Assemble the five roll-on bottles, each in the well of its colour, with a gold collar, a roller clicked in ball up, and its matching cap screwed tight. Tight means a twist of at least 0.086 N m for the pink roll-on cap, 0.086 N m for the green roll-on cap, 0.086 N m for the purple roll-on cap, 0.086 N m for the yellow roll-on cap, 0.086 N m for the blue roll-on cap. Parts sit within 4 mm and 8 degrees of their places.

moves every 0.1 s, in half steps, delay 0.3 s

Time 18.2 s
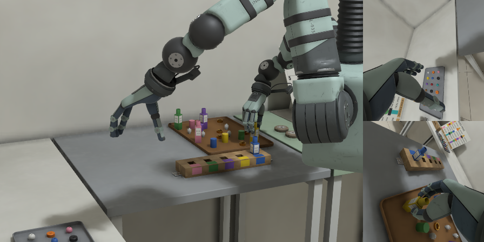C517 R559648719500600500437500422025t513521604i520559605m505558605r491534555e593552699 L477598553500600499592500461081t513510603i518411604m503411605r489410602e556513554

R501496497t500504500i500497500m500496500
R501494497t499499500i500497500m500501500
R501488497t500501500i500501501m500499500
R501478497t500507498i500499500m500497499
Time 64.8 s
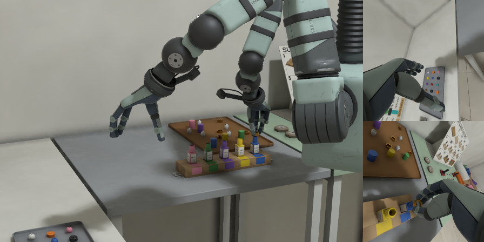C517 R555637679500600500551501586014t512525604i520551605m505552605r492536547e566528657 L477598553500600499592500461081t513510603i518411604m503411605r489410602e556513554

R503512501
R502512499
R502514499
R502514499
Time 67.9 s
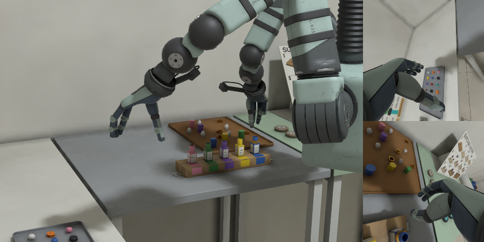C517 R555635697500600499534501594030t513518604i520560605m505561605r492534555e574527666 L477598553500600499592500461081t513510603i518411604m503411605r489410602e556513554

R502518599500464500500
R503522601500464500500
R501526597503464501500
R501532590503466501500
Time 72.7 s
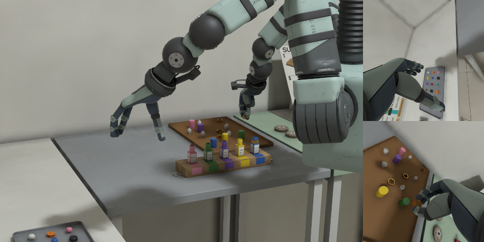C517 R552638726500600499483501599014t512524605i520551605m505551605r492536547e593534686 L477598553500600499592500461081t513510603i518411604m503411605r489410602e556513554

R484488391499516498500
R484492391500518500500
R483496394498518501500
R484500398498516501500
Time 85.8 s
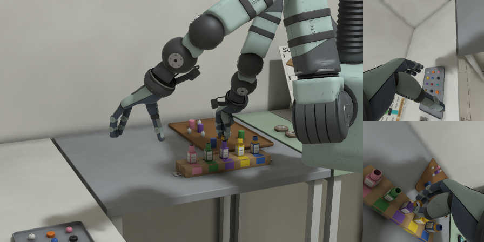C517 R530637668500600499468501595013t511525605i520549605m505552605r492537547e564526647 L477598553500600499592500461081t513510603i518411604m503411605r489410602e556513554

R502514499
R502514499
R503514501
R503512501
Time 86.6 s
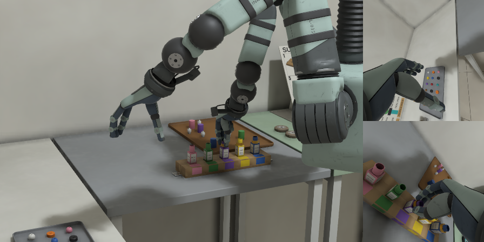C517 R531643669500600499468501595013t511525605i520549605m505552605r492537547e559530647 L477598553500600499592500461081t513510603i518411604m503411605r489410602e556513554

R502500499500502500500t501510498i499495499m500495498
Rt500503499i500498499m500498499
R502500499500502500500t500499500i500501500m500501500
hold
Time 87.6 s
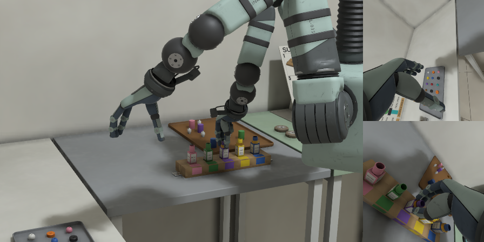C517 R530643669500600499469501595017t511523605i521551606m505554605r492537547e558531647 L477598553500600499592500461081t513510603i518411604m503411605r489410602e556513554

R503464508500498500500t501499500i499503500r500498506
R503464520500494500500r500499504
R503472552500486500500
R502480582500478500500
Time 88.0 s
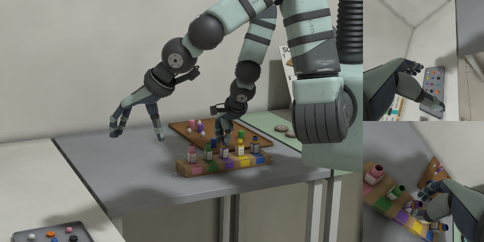C517 R530641669500600499469501595031t512517605i521560606m505561605r492535551e560529647 L477598553500600499592500461081t513510603i518411604m503411605r489410602e556513554

R502490605500470500500r500500501e563504610
R504498613500468500500
R505506614500466500500
R504510613502466499500
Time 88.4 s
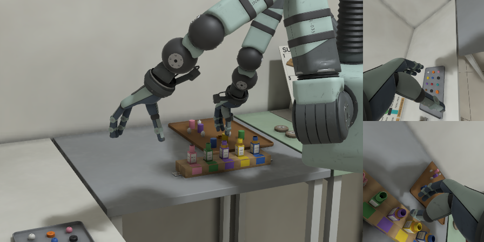C517 R531635678501600499460501592031t513517605i520561606m505561605r492534555e569525656 L477598553500600499592500461081t513510603i518411604m503411605r489410602e556513554

R504516613503466501500
R504520611503468501500
R505528608500468500500
R503534601500470500500
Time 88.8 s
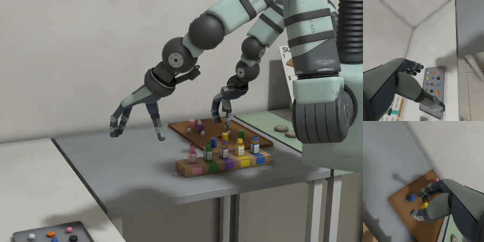C517 R531636702501600499440502580031t513517605i520561606m505561605r492534555e585530679 L477598553500600499592500461081t513510603i518411604m503411605r489410602e556513554

R503540583502474499500
R502542563502480499500
R503534535503488501500
R502524512
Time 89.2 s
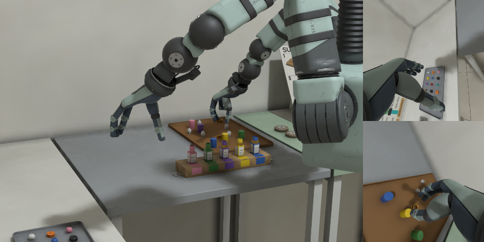C517 R532642725501600499423501564031t513517605i520561606m505561605r492534555e595540692 L477598553500600499592500461081t513510603i518411604m503411605r489410602e556513554

R500510500
R499502498500500500500
R501498497
hold
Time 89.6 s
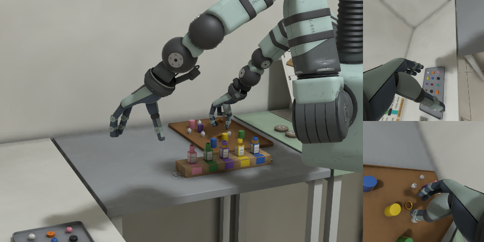C517 R532650735501600500417501556031t513517605i520561606m505561605r492534555e594549697 L477598554500600499592500461081t513510603i518411604m503411605r489410602e556513554

hold
hold
R501496496
R500496494
hold
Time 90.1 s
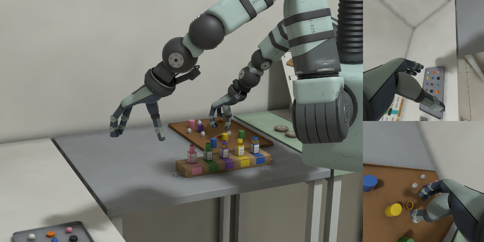C517 R532650735501600500417501556031t513517605i520561606m505561605r492534555e594549698 L477598553500600499592500461081t513510603i518411604m503411605r489410602e556513554

hold
hold
R501510497500498500500
R499520498
R500532500500498500500
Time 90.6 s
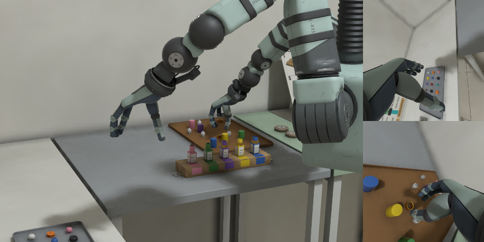C517 R532650734501600500417501556031t513517605i520561606m505561605r492534555e594549697 L477598553500600499592500461081t513510603i518411604m503411605r489410602e556513554

R500534500
R501528497
R501516497t500504500i500497500m501498500
Rt500507500i500494500m501495500
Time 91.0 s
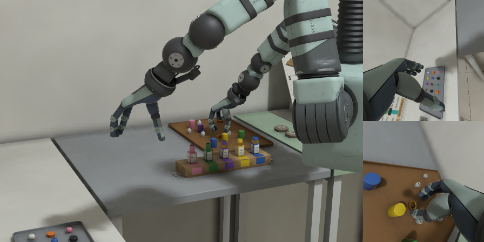C517 R532654734501600500417501555031t513517605i520561606m505561605r492534555e593552699 L477598553500600499592500461081t513510603i518411604m503411605r489410602e556513554

R503502497500502500500
Rt500508499i500494500m500495500
R501502497500502500500t500507499i500494500m500495500
Rt500508499i500494500m500495500
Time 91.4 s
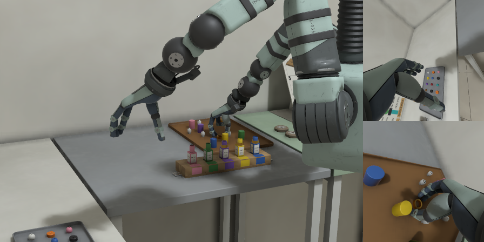C517 R532658734501600500417501555028t512519605i520559606m505559605r492534555e591554700 L477598553500600499592500461081t513510603i518411604m503411605r489410602e556513554

Rt500501500m500495500
R503500497t501504499i500498499m500499499
R503498497t501509497i500496498m499498498r500500499
R503492497t502514496i499495498m499496498r500500497
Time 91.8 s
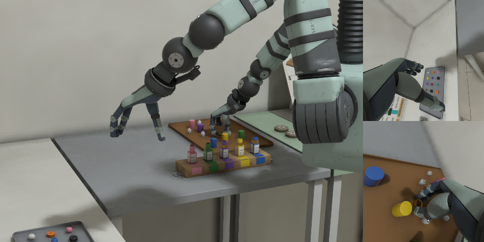C517 R532658734500600500417501556016t512524605i520552606m506553606r492534555e591554700 L477598553500600499592500461081t513510603i518411604m503411605r489410602e556513554

R501482497i499494498
R501470497i499493498m500495498
R501462497t501511497r500500498
R501468497r500500498e513486495
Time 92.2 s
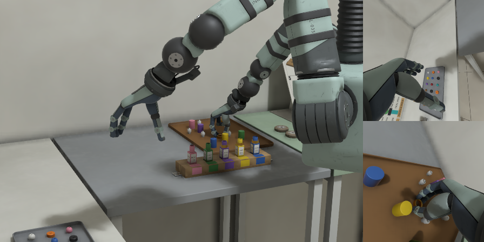C517 R532658734501600499417501556015t513525604i520552606m505553605r492534554e591554699 L477598553500600499592500461081t513510603i518411604m503411605r489410602e556513554

R501478497r500500498
hold
Rr500500498
hold
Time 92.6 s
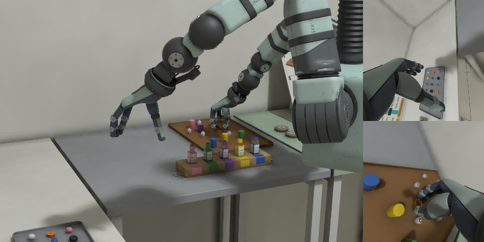C517 R532652734500600500417501556014t513526604i521552606m505552605r492534552e594550698 L477598553500600499592500461081t513510603i518411604m503411605r489410602e556513554

hold
R500484494r500501498
R499470485
R495456461500498500500
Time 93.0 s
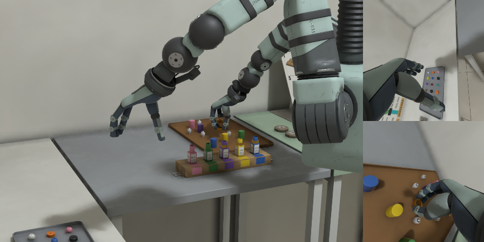C517 R532651734501600500417501556014t513526604i521552606m505552605r492534549e594550698 L477598553500600499592500461081t513510603i518411604m503411605r489410602e556513554

R491450436500496500500
R488452415500494500500i498492498r500501499
R485460401500494500500
R484470396500494500500
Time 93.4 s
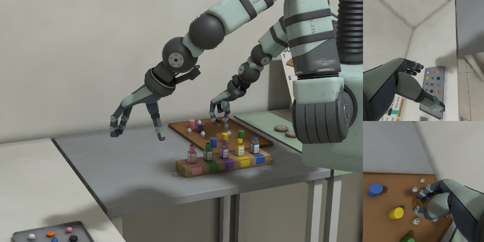C517 R531644729500600499417501556014t513526604i521552606m505552605r492535548e596546696 L477598554500600499592500461081t513510603i518411604m503411605r489410602e556513554

R484476396500494500500
R483480394500494500500
R483484394500494500500
R484488391500494500500e461476458
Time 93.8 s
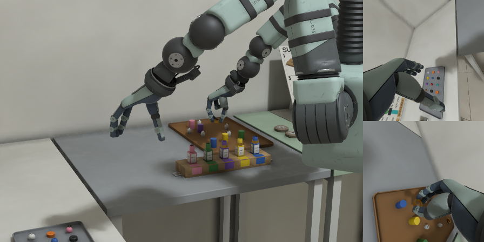C517 R527637709500600500415501552014t512526604i520552606m505552605r492536547e595536688 L477598553500600499592500461081t513510603i518411604m503411605r489410602e556513554

R484492391500494500500
R485494393500494500500
R484500398498494501500
R487504412498494501500
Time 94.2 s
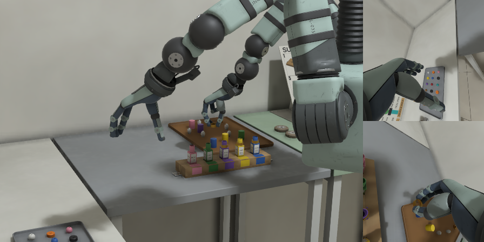C517 R523634687500600500412500548014t512526604i520552606m505552605r492536547e588529679 L477598553500600499592500461081t513510603i518411604m503411605r489410602e556513554

R491508429
R495512453500498500500
R498512475
R499508492
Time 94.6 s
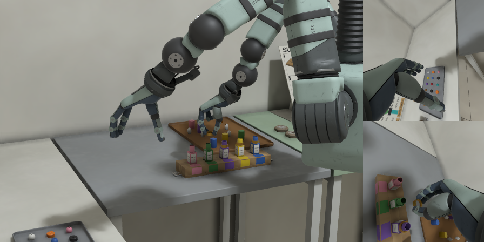C517 R520634667500600500411501545014t512526604i520552606m505552605r492536547e578526668 L477598553500600499592500461081t513510603i518411604m503411605r489410602e556513554

R501502497
hold
hold
hold
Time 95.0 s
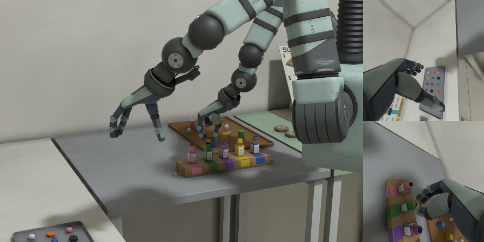C517 R519637663501600500410501544014t512526604i520552606m505552605r492536547e572526662 L477598553500600499592500461081t513510603i518411604m503411605r489410602e556513554

hold
R501500502i498492497m500497499r500501500
hold
R503500501
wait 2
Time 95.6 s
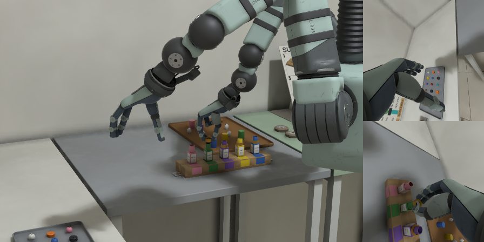C517 R519637663501600500410501544014t512526604i520552606m505552605r492536547e572526663 L477598553500600499592500461081t513510603i518411604m503411605r489410602e556513554

R502498499
R502500499
R500506500
R500510500
R500512500
R502512499
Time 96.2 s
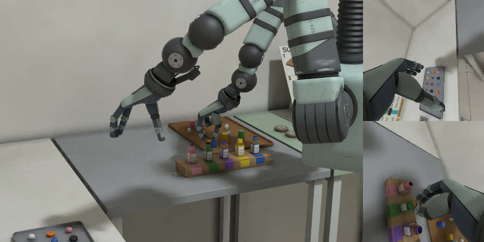C517 R519637663500600500410501544014t512526604i520552606m505553605r492537547e572526663 L477598553500600499592500461081t513510603i518411604m503411605r489410602e556513554

R502514499
R502514499
R502514499
R502510499
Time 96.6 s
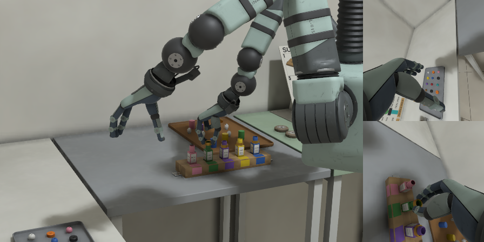C517 R519640663501600499410501544014t512526604i520552606m505553605r492537547e570528663 L477598553500600499592500461081t513510603i518411604m503411605r489410602e556513554

R502508499
hold
R502502499
hold
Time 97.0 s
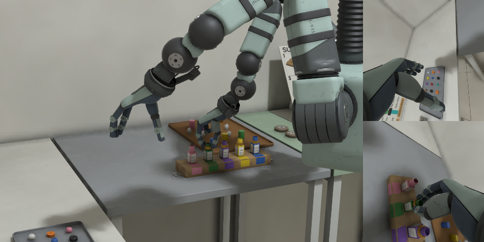C517 R519643663500600500410501544014t512525604i520552606m505553605r492537547e567530664 L477598553500600499592500461081t513510603i518411604m503411605r489410602e556513554

hold
Rt501509498i499494498
R502500499500502500500t500503500i500498500m500499500
Rt500499500i500501500m500501500
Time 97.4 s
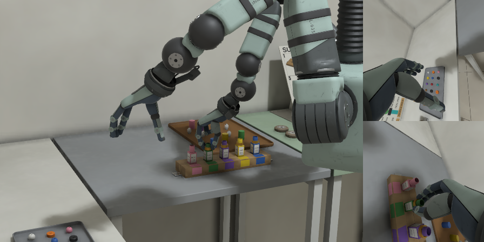C517 R519643663500600500410501544014t512525604i520552606m505553605r492537547e567531664 L477598553500600499592500461081t513510603i518411604m503411605r489410602e556513554

R502498499500502500500
Ri500501500m500501500
Rt500499500i500501500m500501500
Rt500497500i500503500m500503500
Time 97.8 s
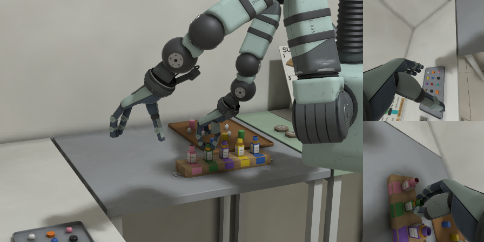C517 R519643663501600500411501545017t512524605i520553606m505553605r492537547e566531664 L477598553500600499592500461081t513510603i518411604m503411605r489410602e556513554

R502498499t500493500i500508500m500507500r500499502
R502486499t501494500r500498505
R502474499t501497500i500505500m500504500r500498506
R503466503r500498506
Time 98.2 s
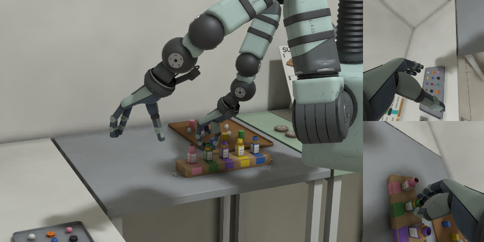C517 R519643663501600499411501546021t512522605i520555606m505555605r492536547e566531663 L477598553500600499592500461081t513510603i518411604m503411605r489410602e556513554

R505464513500502500500r500499504
R508468542500508500500
R509476571500512500500
R513484593500514500500r500500501
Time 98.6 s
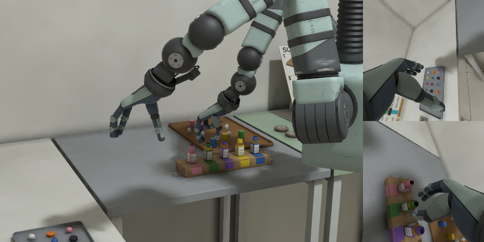C517 R519638664500600500411501546031t513518605i520561606m505561605r492534553e570528663 L477598553500600499592500461081t513510603i518411604m503411605r489410602e556513554

R515488605500516500500
R516492609500518500500
R515494607500518500500
R515496607502516499500e530522545
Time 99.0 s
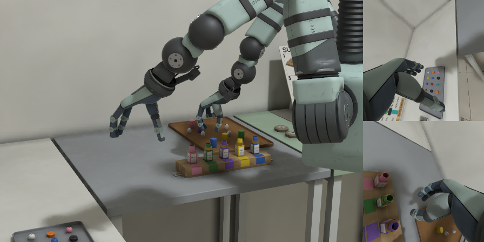C517 R521634679501600499415501553031t513518605i520561606m505561605r492534555e579526669 L477598553500600499592500461081t513510603i518411604m503411605r489410602e556513554

R515498607502516499500
R515502607500518500500
R515502607500518500500
R515504607503518501500
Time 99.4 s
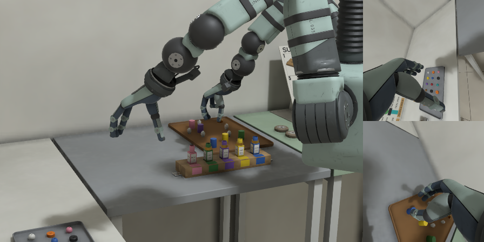C517 R524633702501600499422501563031t513518605i520561606m505561605r492534555e587529679 L477598553500600499592500461081t513510603i518411604m503411605r489410602e556513554

R515506605503516501500
R514508603500516500500
R515508605500518500500
R515510605500518500500
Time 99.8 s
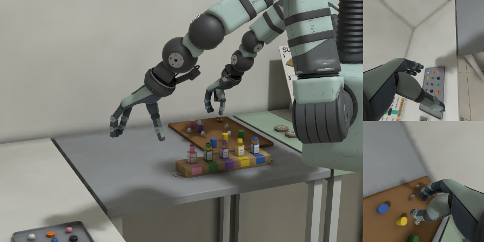C517 R527634725500600499431501573030t513518605i520561606m505561605r492534555e591535686 L477598553500600499592500461081t513510603i518411604m503411605r489410602e556513554

R514512603503516501500
R514516603503516501500
R514518603500516500500
R513524601500516500500
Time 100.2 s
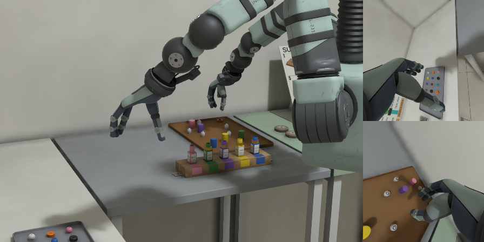C517 R530636748501600499441502581030t513518605i520561606m505561605r492534555e589542692 L477598553500600499592500461081t513510603i518411604m503411605r489410602e556513554

R513530595503516501500
R511534581503514501500
R508536561503510501500
R506530536503506501500
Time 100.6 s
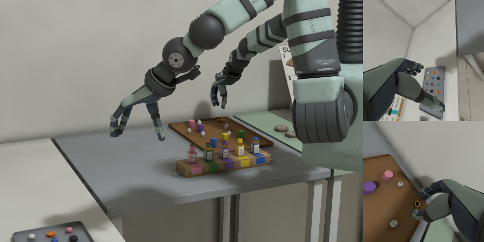C517 R533642770501600498450502587030t513518605i520561606m505561605r492534555e584556698 L477598553500600499592500461081t513510603i518411604m503411605r489410602e556513554

R505522513
R503510501
hold
hold
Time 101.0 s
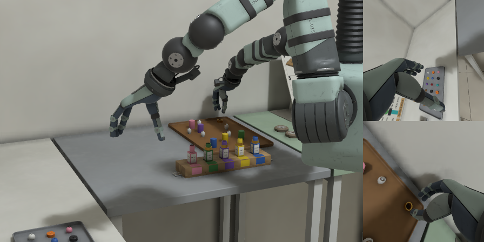C517 R535649781501600499456501590030t513518605i520561606m505561605r492534555e580573701 L477598554500600499592500461081t513510603i518411604m503411605r489410602e556513554

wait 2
R501496497
R501502497
R501512496
R501526496500498500500
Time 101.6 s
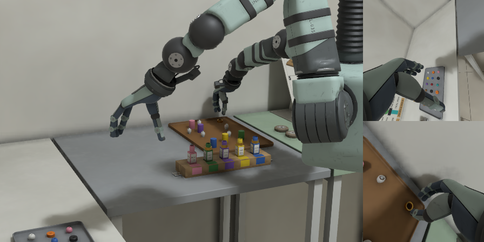C517 R535650782500600499456501590030t513518605i520561606m505561605r492534555e580575701 L477598553500600499592500461081t513510603i518411604m503411605r489410602e556513554

R501534496
R502532495500498500500
R501522496
R501510497t500504499i500494499m500497500
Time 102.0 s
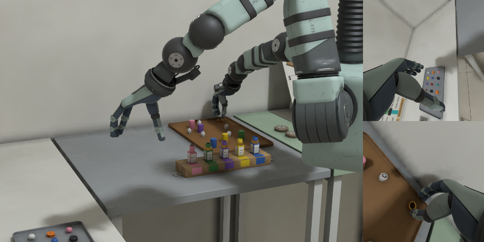C517 R535654781500600499455501589030t513518605i520561606m505561605r492534555e579577701 L477598553500600499592500461081t513510603i518411604m503411605r489410602e556513554

R501502497500504500500t500506500i500493500m500495500
R502502495
Rt500504500i500494500m500495500
Rt500504500i500493499m500495500
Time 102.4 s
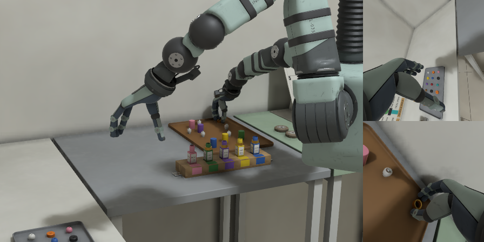C517 R535658782500600500455500589028t513519604i520559606m505559605r492534555e579582702 L477598553500600499592500461081t513510603i518411604m503411605r489410602e556513554

Rt500504500i500493499m500495500
R502500495t500501500m500495500
R503498497t500502499i499498499m500499499
R503494497t500507498i499497499m500498499r500500499
